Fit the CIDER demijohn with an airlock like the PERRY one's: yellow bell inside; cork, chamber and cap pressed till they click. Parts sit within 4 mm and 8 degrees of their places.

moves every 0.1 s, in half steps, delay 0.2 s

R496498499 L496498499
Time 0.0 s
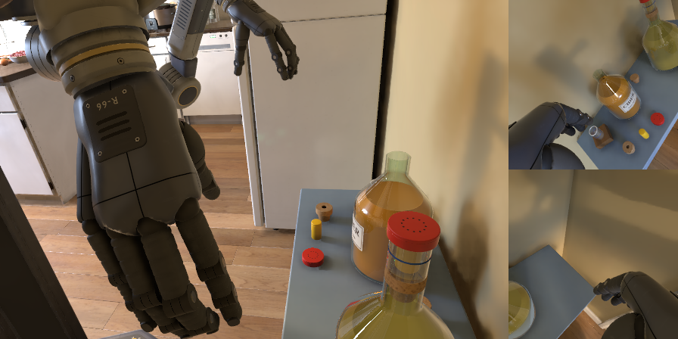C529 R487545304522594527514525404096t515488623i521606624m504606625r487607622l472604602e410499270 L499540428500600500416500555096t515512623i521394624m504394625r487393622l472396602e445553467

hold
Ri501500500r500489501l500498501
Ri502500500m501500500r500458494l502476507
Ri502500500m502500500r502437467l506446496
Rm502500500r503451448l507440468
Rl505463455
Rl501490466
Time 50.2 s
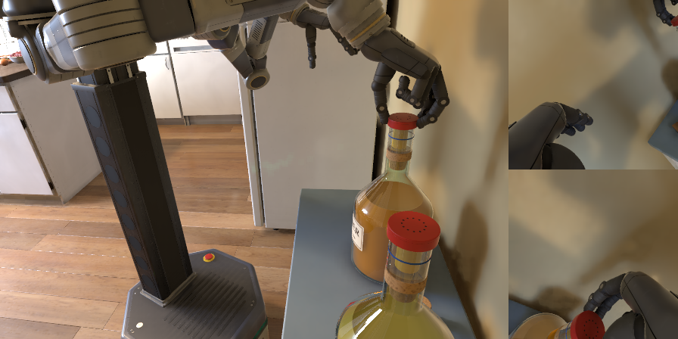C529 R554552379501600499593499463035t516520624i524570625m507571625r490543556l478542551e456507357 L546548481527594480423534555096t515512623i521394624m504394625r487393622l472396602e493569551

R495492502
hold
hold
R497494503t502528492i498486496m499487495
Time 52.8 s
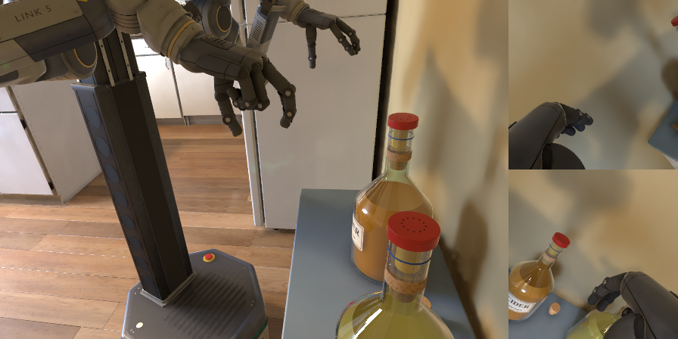C529 R492545367525596493592474472063t515507624i523586626m506586625r490540566l478539559e385516342 L546548481527594480423534555096t515512623i521394624m504394625r487393622l472396602e493569551

R426512487498498493500
R446510490498498495500
R464508494499498496500
R482504498
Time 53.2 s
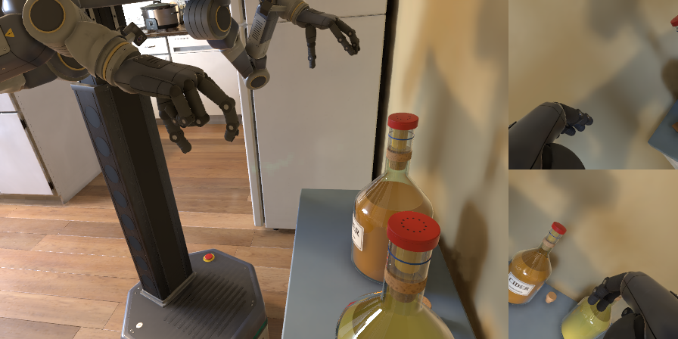C529 R476547363532594491591467474063t515507624i523586626m506586625r490540566l478539559e362527355 L546548481527594480423534555096t515512623i521394624m504394625r487393622l472396602e493569551

hold
hold
hold
hold
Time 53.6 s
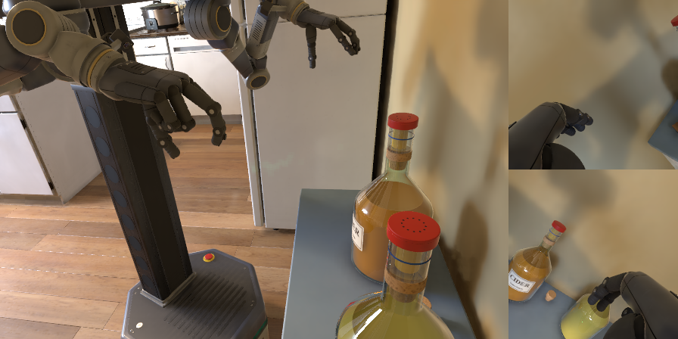C529 R474548363533594491591466475063t515507624i523586626m506586625r490540566l478539559e359529358 L546548481527594480423534555096t515512623i521394624m504394625r487393622l472396602e493569551

hold
hold
R497500501
hold
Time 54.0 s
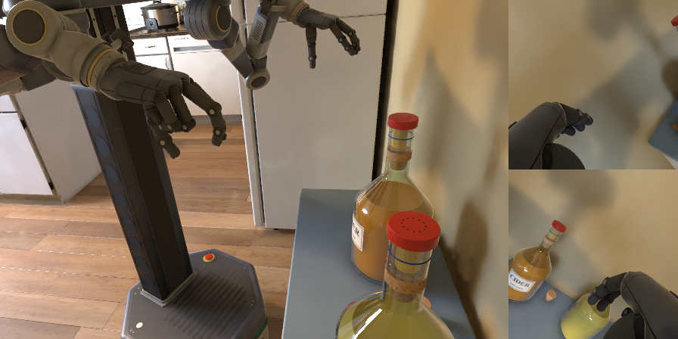C529 R474548363532594491591466474063t515507624i523586626m506586625r490540566l478539559e359529358 L546548481527594480423534555096t515512623i521394624m504394625r487393622l472396602e493569551

hold
hold
hold
hold
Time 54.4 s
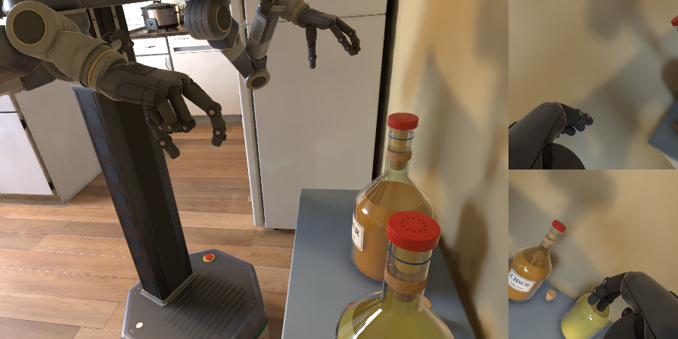C529 R474548363532594491591466474063t515507624i523586626m506586625r490540566l478539559e359529358 L546548481527594480423534555096t515512623i521394624m504394625r487393622l472396602e493569551

done
